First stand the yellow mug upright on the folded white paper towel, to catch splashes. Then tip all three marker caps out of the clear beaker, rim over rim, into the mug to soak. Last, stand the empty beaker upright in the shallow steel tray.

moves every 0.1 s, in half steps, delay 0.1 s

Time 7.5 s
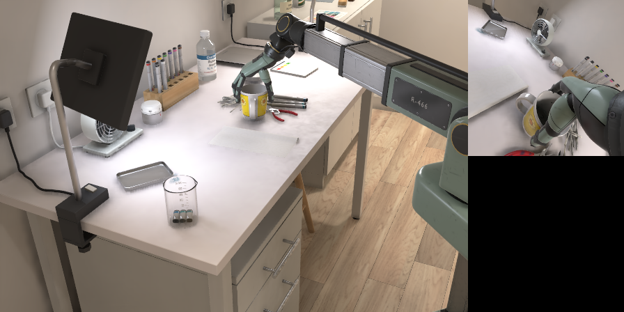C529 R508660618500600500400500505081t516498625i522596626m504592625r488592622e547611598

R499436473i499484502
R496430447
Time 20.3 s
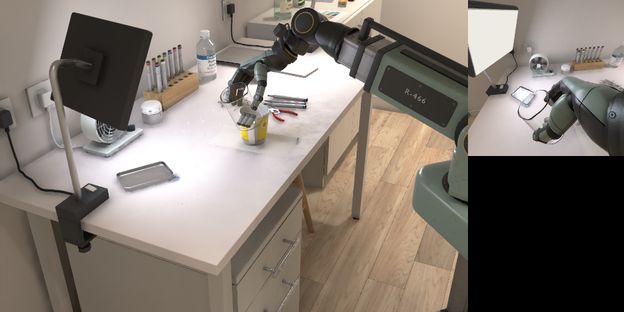C529 R499629538464581455432510573064t515506625i521585625m504585625r488580622e556593526

R571500602518528483500
R571504602518526483500
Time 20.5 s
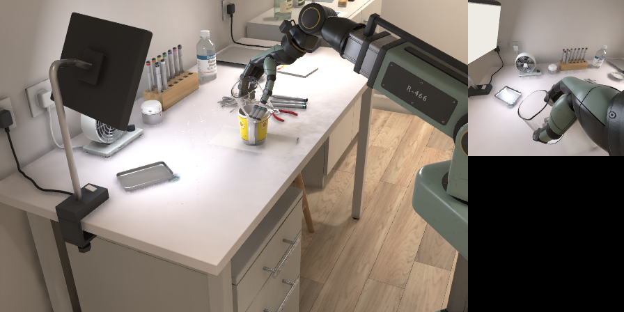C529 R505629547465586462439510579064t515506625i521585625m504585625r488580622e560591529

R571510602518526483500
R570522600516526485500
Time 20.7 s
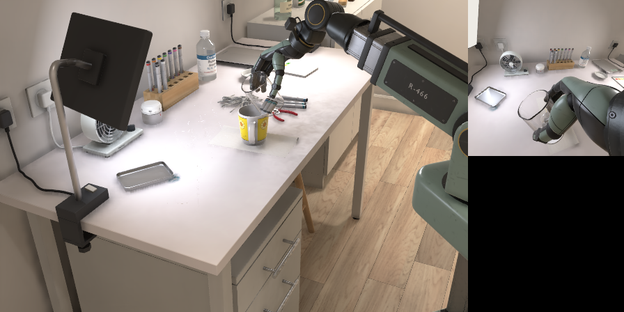C529 R514629559466590472449508585064t515506625i521585625m504585625r488580622e563590533

R567536597516524485500
R563550588514522486500
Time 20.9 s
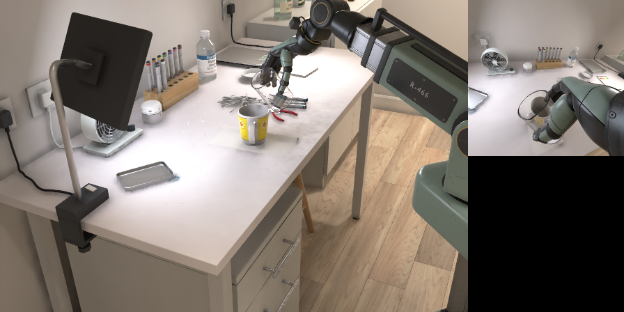C529 R520631569468592479456506590064t515506625i521585625m504585625r488580622e566591537

R555558579513518487500
R544556565510516490500
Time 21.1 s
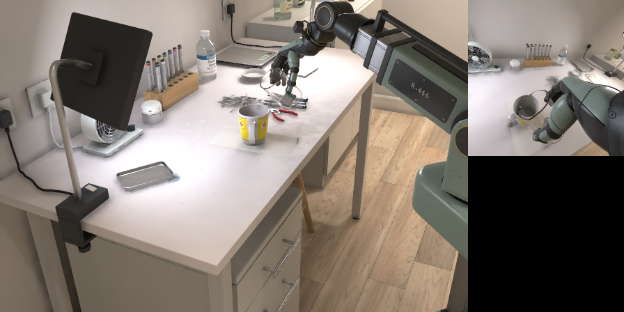C529 R525633575470594483461504592064t515506625i521585625m504585625r488580622e568593540

R533548551508512491500
R519532531
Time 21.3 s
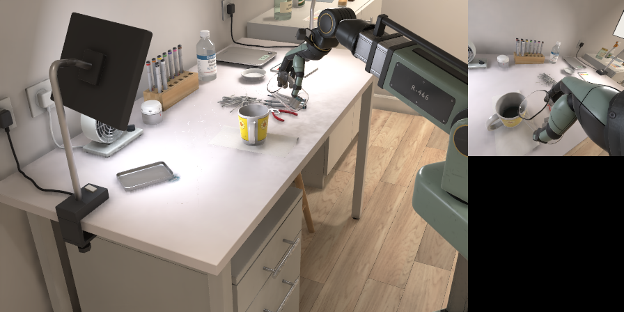C529 R530639582472595488467502594064t515506625i521585625m504585625r488580622e570597543

R508516514
hold
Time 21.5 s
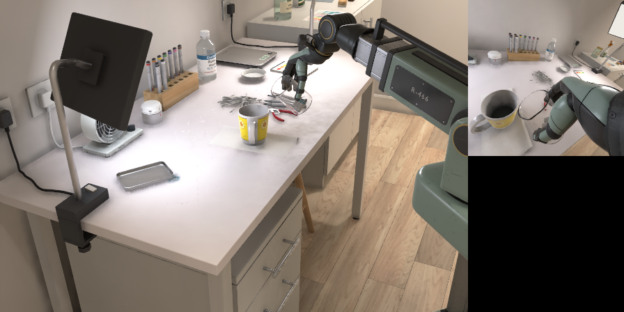C529 R533644587474596492470500596064t515506625i521585625m504585625r488580622e570600545

hold
R499498498
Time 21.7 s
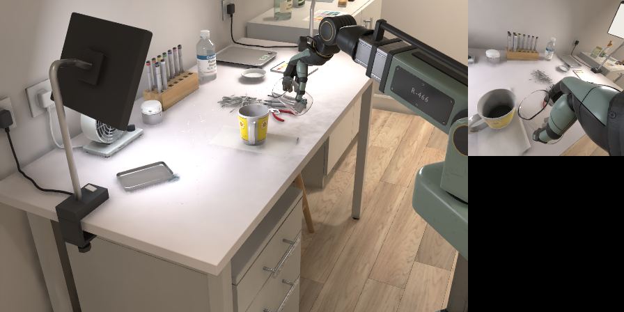C529 R534644588475596492471500596064t515506625i521585625m504585625r488580622e570601545

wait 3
R498498497
hold
hold
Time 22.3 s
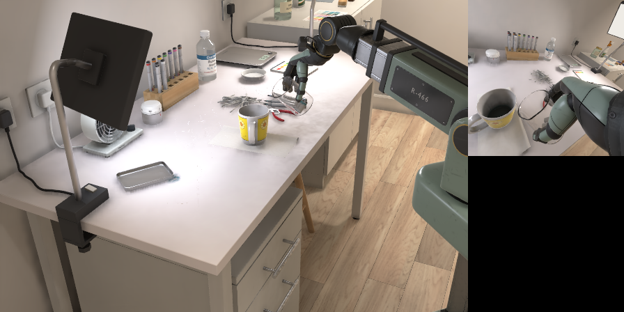C529 R534644588475596492471500596064t515506625i521585625m504585625r488580622e570601545

hold
R486492496506500482500
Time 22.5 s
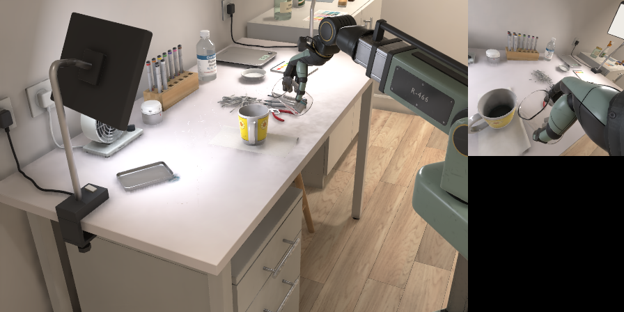C529 R534644588475596492471500596064t515506625i521585625m504585625r488580622e570601545

R474486493511500463500
R458482490516500449500
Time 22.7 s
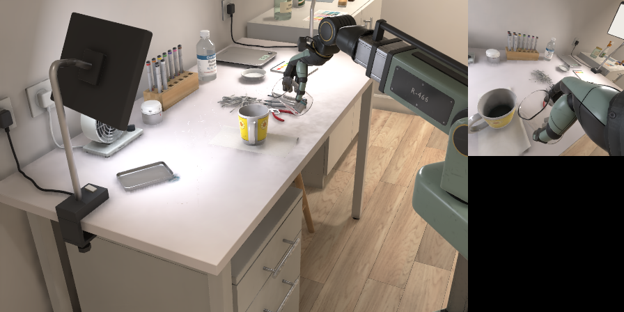C529 R533644588477597493471500596064t515506625i521585625m504585625r488580622e569600545

R453482489516500443500
R450484489518500442500
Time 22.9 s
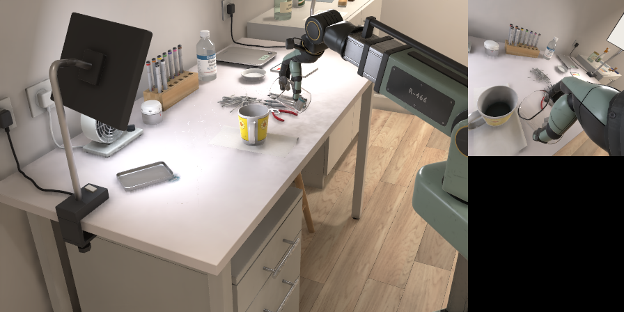C529 R531643587488599496471500596064t515506625i521585625m504585625r488580622e561597543

R449486487518500442500
R450488486516500443500
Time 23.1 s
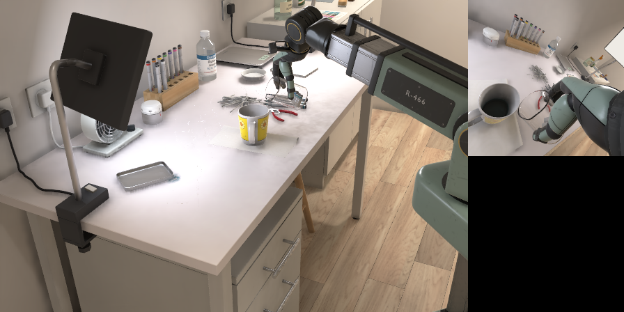C529 R527641586510599503471500596064t515506625i521585625m504585625r488580622e550596541

R453490486516500446500
R459492487516500449500
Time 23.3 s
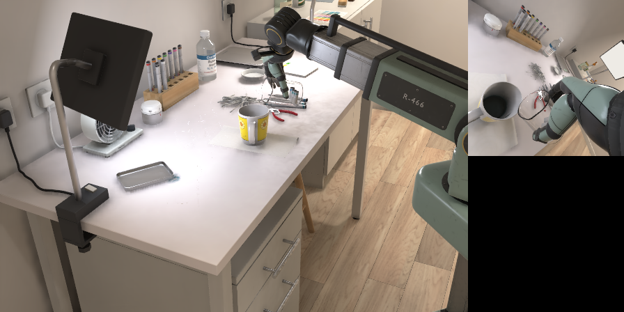C529 R524641586523597507471500596064t515506625i521585625m504585625r488580622e539596539

R464494487515500452500
R468494489512500454500
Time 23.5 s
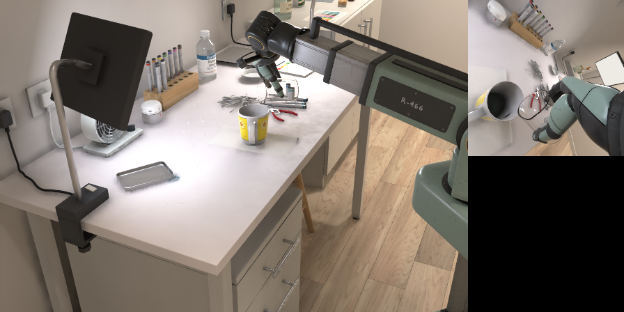C529 R521640585539591512471500596064t515506625i521585625m504585625r488580622e529597537

R473494491512500454500
R473496491512500454500
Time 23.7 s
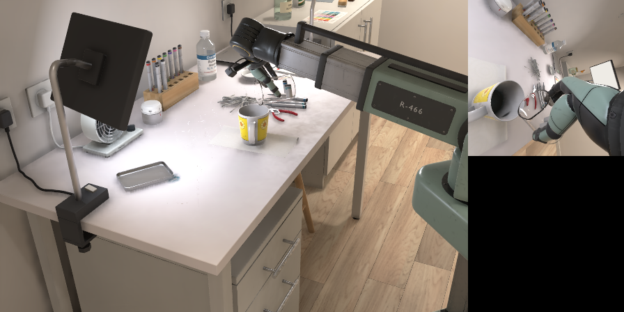C529 R519639584552584516471499596064t516506625i521585625m504585625r488580622e521599535

R473494491512500454500
R473496491513500456500
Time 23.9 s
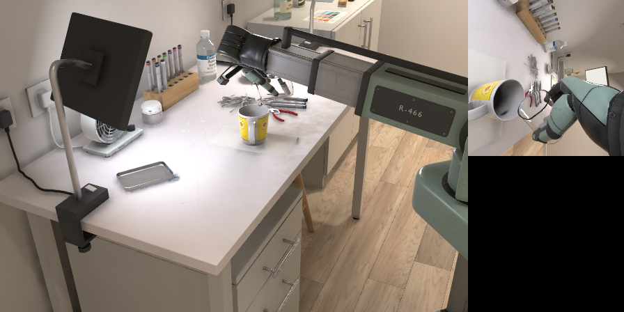C529 R516638583566573520471500596064t516506625i521585625m504585625r488580622e514602534

R474496493512500457500
R477500493512500457500
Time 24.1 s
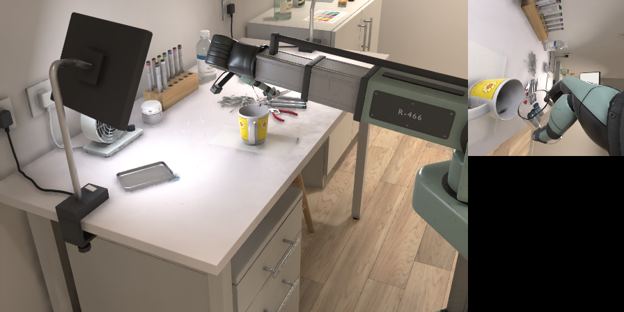C529 R514637582575562523471500596064t516506625i521585625m504585625r488580622e508605532

R478498492511500463500t499523498
R485500494507500474500
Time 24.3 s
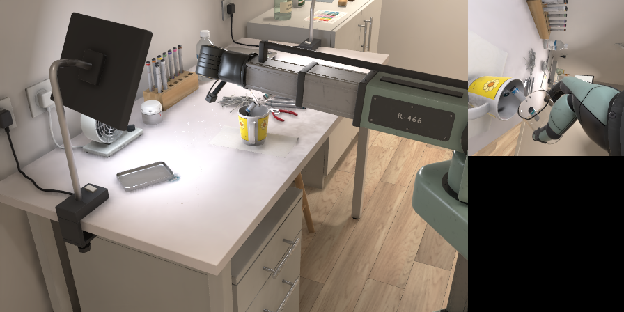C529 R513637582581554525471500596064t516506625i521585625m504585625r488580622e502609531

hold
hold
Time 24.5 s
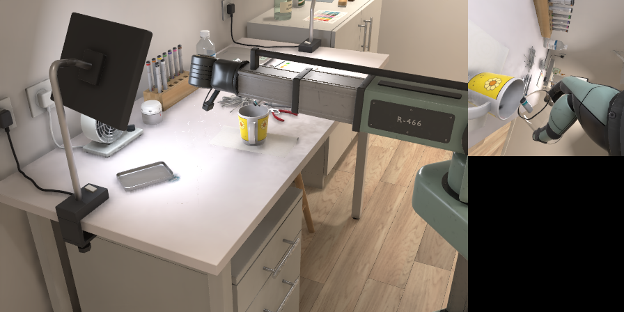C529 R511636581587541527471500596064t515506625i521585625m504585625r488580622e498613530

hold
hold
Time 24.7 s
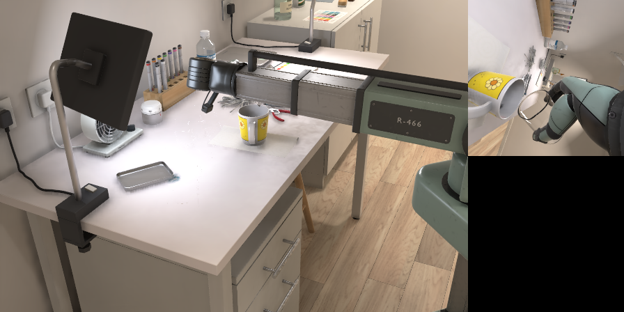C529 R511636581588540527471500596064t515506625i521585625m504585625r488580622e498613530

hold
R500498500
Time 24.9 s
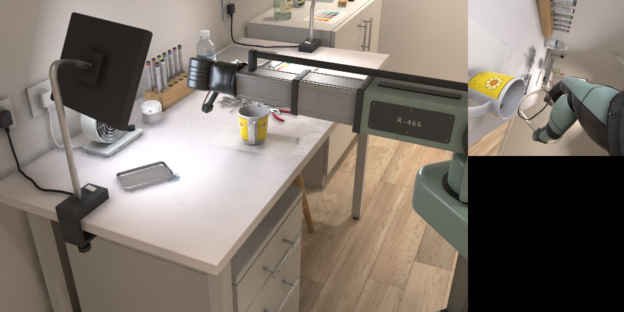C529 R511636581588540527471500596064t515506625i521585625m504585625r488580622e498613530

R501498502
hold
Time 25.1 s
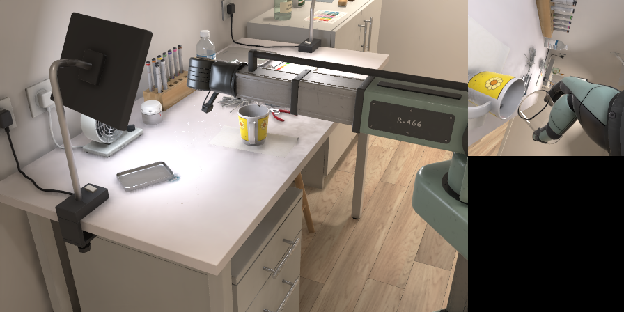C529 R511636581588540527471500596064t515506625i521585625m504585625r488580622e498613530

hold
hold
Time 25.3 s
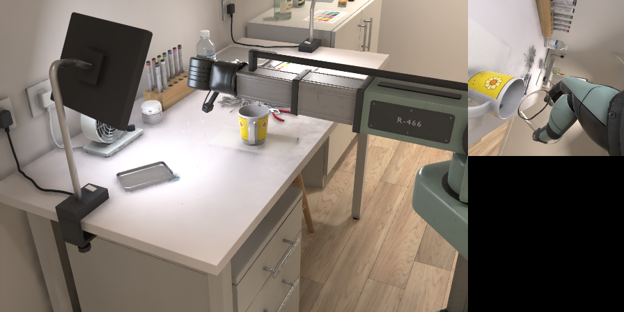C529 R511636582588540526471500596064t515506625i521585625m504585625r488580622e498613530

R484480490493498511500
R468462479486496524500
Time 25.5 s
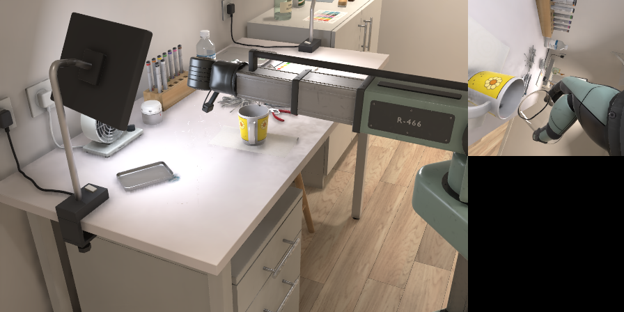C529 R511636582588540527471500596064t515506625i521585625m504585625r488580622e498613530

R444458465476494540500
R431474455470492549500
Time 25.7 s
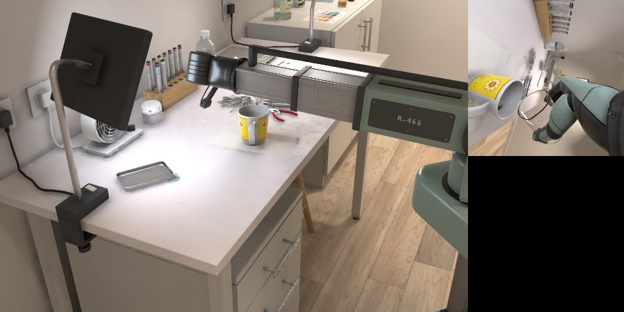C529 R509634580585546526470502595064t515506625i521585625m504585625r488580622e498608530

R423492452465492556500
R424504453464492557500
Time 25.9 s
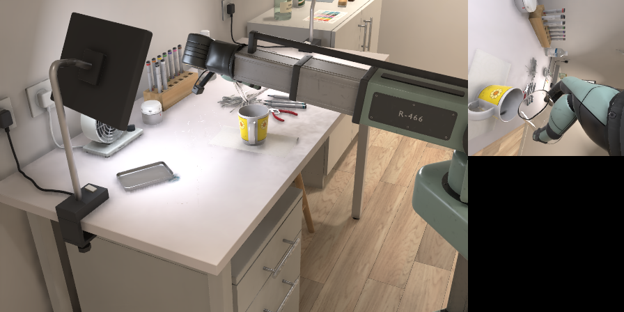C529 R502632576577560523467506594064t515506625i521585625m504585625r488580622e497600528

R429510457462492558500
R433514458463492560500
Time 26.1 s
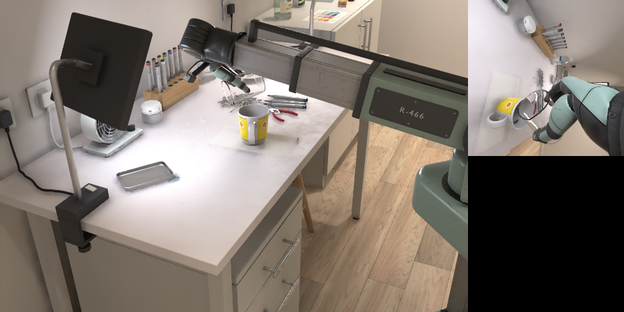C529 R495632572564575517463510592064t515506625i521585625m504585625r488580622e497593528

R438516460463492560500
R439518462463492560500
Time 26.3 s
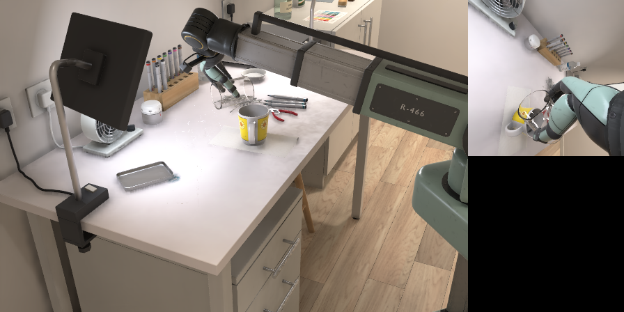C529 R488634568549586509458514590064t515506625i521585625m504585625r488580622e499590528

R440518463463492560500
R442520462463492560500
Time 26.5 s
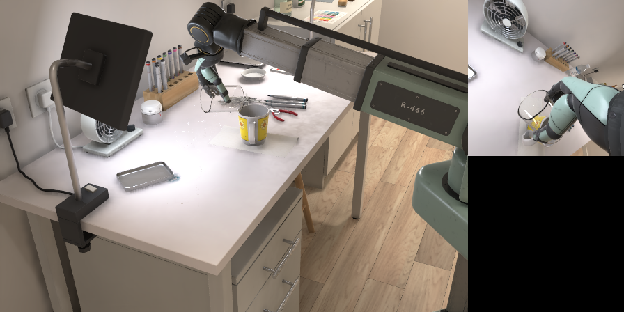C529 R482636564533594500453516587064t515506625i521585625m504585625r488580622e503588530

R441520465463494560500
R441522465462492558500
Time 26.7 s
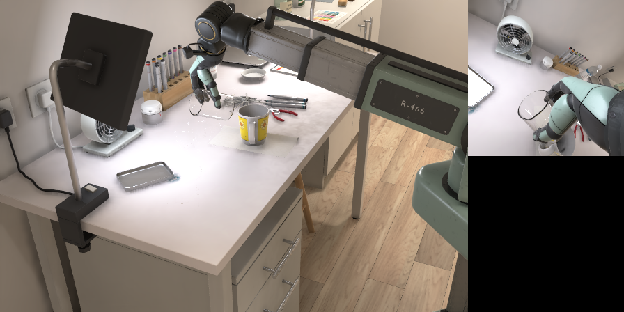C529 R476638560515598490448517584064t515506625i521585625m504585625r488580622e507589532

R441524465462492558500
R439526462463492560500
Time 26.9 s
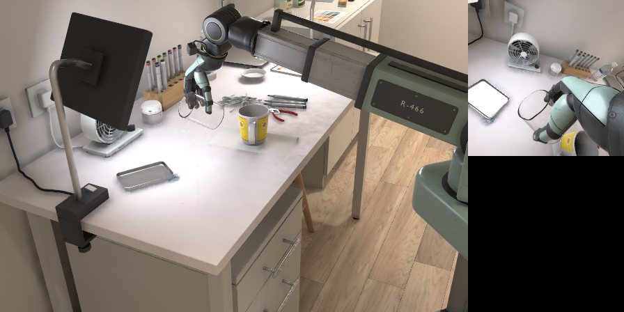C529 R470640556498598479443517581064t515506625i521585625m504585625r488580622e510591534

R436528462463494560500
R433528461463494560500
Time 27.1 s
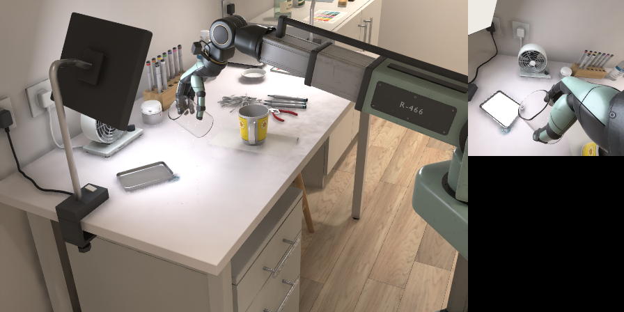C529 R464642552482593467438515577064t514506625i521585625m504585625r488580622e514596536

R431532458463492560500
R427538456465492559500
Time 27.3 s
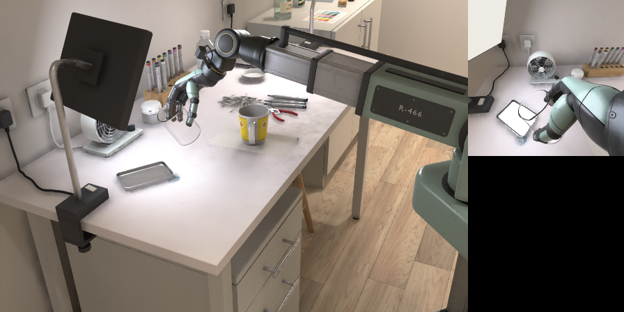C529 R459644549470586459435513575064t514506625i521585625m504585625r488580622e515603538

R425546455465492556500
R425552457467494549500
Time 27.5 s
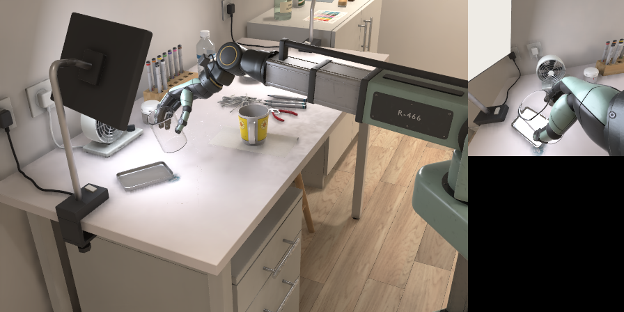C529 R451647544454571447430508571064t514506625i521585625m504585625r488580622e515612539

R436552464476498534500
R451548470488500520500
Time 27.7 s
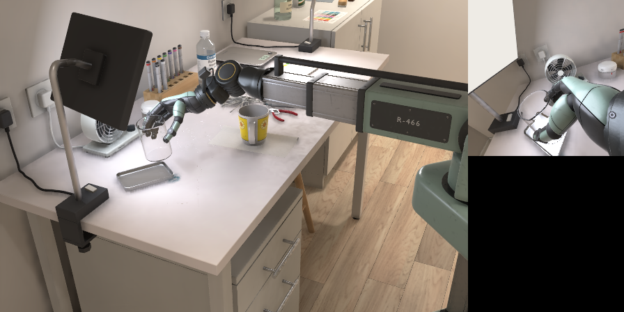C529 R445649541447561441428504569064t514506625i521585625m504585625r488580622e513622539

R472532481
Rt502524498i499487499r501498499
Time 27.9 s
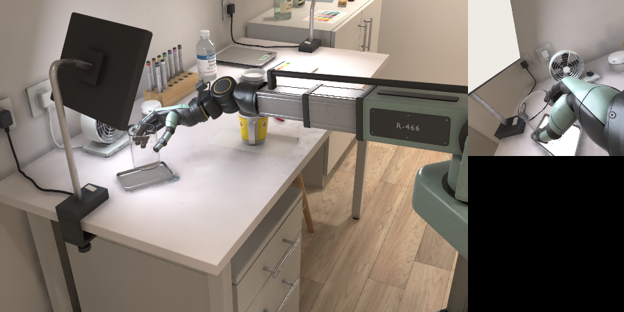C529 R438655537441550436427502568064t514506625i521585625m504585625r488580622e510629538

hold
hold
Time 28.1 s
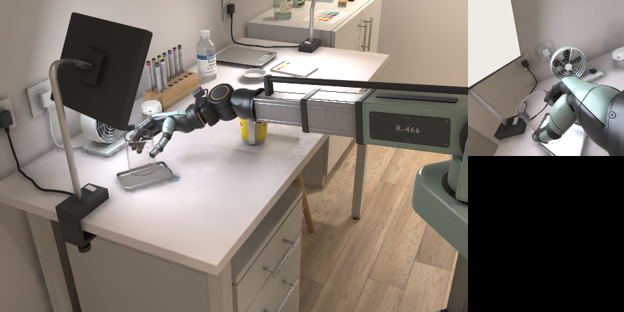C529 R437657536441549436427501568064t514506625i521585625m504585625r488580622e509632537

R500510500
R498520501
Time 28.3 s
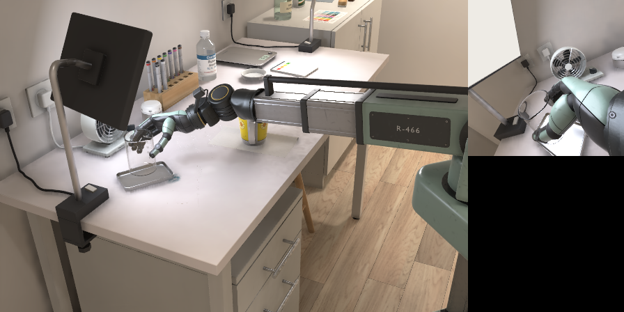C529 R437657536441549436427501568064t515506625i520585625m504585625r488580621e509632537

R498526501
R498524501
